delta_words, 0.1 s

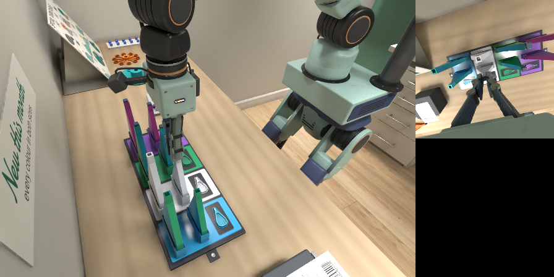R -60 369 358, -1 100 -1, -45 0 89, 10. Base. Camera 543, 2 68 73, 100 -3 0

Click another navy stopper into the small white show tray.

R up 1 tipaway 0 close 4 B500500500
